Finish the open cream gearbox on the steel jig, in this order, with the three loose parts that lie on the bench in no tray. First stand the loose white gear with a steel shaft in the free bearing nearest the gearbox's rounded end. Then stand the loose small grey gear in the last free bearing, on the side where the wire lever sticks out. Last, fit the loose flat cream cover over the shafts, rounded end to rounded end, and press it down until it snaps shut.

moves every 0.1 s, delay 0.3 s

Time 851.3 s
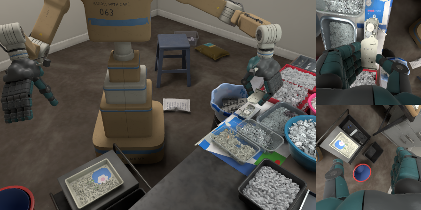C539 R392646426522587457475462411156t500404681i543593684m514593684r486593684l457593684e359635520 L614663468507599487426514566037t500532679i543469683m514469683r486469683l457469683e594605559

L489505491
L491504493
L495502497
L497499500
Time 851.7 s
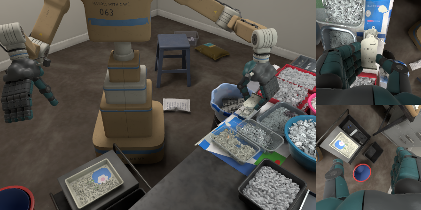C539 R392646426522587457475462411156t500404681i543593684m514593684r486593684l457593684e359635520 L610665463507599487426514566037t500532679i543469683m514469683r486469683l457469683e590610554

hold
hold
hold
hold
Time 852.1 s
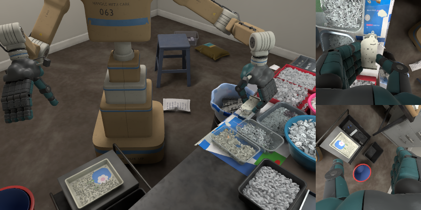C539 R392646426522587457475462411156t500404681i543593684m514593684r486593684l457593684e359635520 L607667461507599487426514566037t500532679i543469683m514469683r486469683l457469683e588613551

L500498501500499501500
hold
hold
hold
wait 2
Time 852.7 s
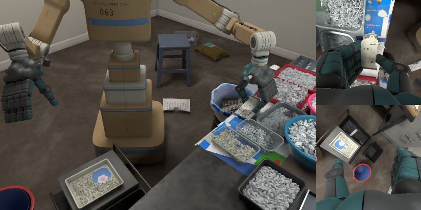C539 R392646426522587457475462411156t500404681i543593684m514593684r486593684l457593684e359635520 L607667461506599487426513565037t500532679i543469683m514469683r486469683l457469683e588612551

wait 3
L498498500
L497498498
L496498497499501500500
L496499498
L496499499
L496498498500500501500
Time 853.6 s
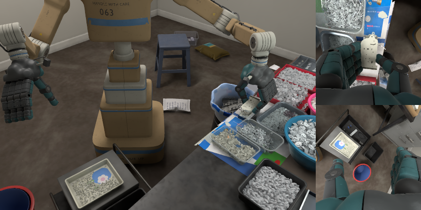C539 R392646426522587457475462411156t500404681i543593684m514593684r486593684l457593684e359635520 L607667460506599487426513565037t500532679i543469683m514469683r486469683l457469683e588613550

hold
hold
L499498501499500500500
hold
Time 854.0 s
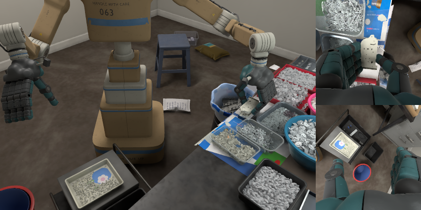C539 R392646426522587457475462411156t500404681i543593684m514593684r486593684l457593684e359635520 L606668458505599486426513566037t500532679i543469683m514469683r486469683l457469683e587614549

hold
hold
L499498502i500504499m500502500r500502500
hold
L499499502
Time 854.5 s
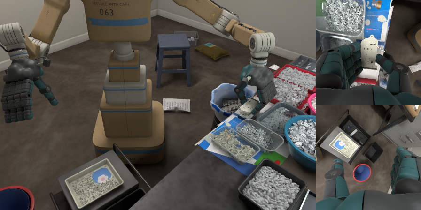C539 R392646426522587457475462411156t500404681i543593684m514593684r486593684l457593684e359635520 L605668458505599486426513566037t500532679i543469683m514469683r486469683l457469683e587614549

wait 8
L499498501
L499499501
hold
L499499502
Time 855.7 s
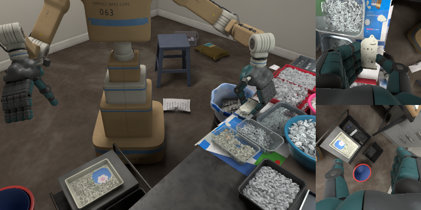C539 R392646426522587457475462411156t500404681i543593684m514593684r486593684l457593684e359635520 L605668458505599486426513566037t500532679i543469683m514469683r486469683l457469683e587614550

L499499502
L499498501500499500500
L499498501
hold
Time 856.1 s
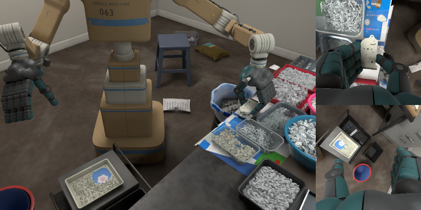C539 R392646426522587457475462411156t500404681i543593684m514593684r486593684l457593684e359635520 L605669459505599486426513566037t500532679i543469683m514469683r486469683l457469683e587614550

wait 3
L500499501
hold
L499499502
hold
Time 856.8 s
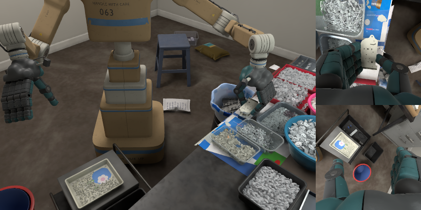C539 R392646426522587457475462411156t500404681i543593684m514593684r486593684l457593684e359635520 L605669458505599486425513565037t500532679i543469683m514469683r486469683l457469683e587614550

hold
hold
hold
hold
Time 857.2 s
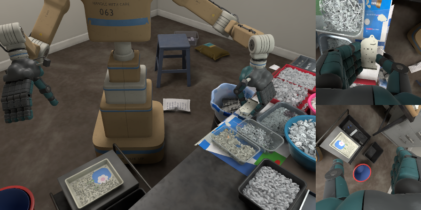C539 R392646426522587457475462411156t500404681i543593684m514593684r486593684l457593684e359635520 L605669459505599486425513565037t500532679i543469683m514469683r486469683l457469683e587614550

L499498501
hold
hold
hold
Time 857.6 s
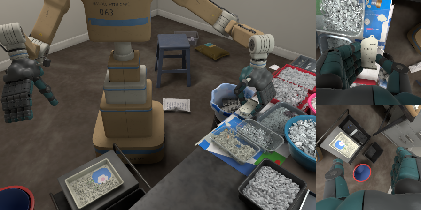C539 R392646426522587457475462411156t500404681i543593684m514593684r486593684l457593684e359635520 L605669459505599486425513565037t500532679i543469683m514469683r486469683l457469683e587614550

L499498501
L500499501
L500500501
L499500501
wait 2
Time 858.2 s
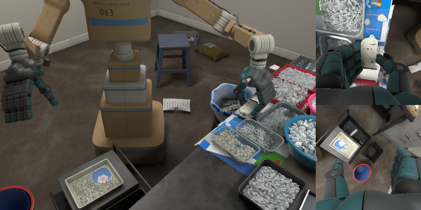C539 R392646426522587457475462411156t500404681i543593684m514593684r486593684l457593684e359635520 L605670459505599486425513565037t500532679i543469683m514469683r486469683l457469683e587615550

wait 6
L499498501
L499499501
hold
hold
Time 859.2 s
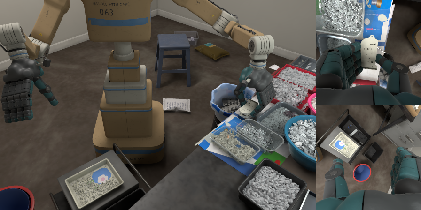C539 R392646426522587457475462411156t500404681i543593684m514593684r486593684l457593684e359635520 L605670458505599486425513565037t500532679i543469683m514469683r486469683l457469683e586615549

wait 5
Li500505499m500503500r500503500l500503500
hold
hold
L499499502
hold
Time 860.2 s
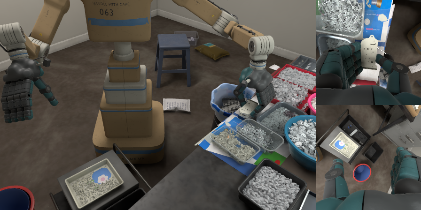C539 R392646426522587457475462411156t500404681i543593684m514593684r486593684l457593684e359635520 L605671458505599486425513565037t500532679i543469683m514469683r486469683l457469683e586615549

L499499501
L499499501
hold
hold
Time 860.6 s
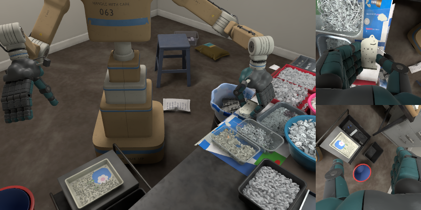C539 R392646426522587457475462411156t500404681i543593684m514593684r486593684l457593684e359635520 L605671459505599486425513565037t500532680i543470683m514470683r486470683l457470683e586615550

hold
hold
hold
hold
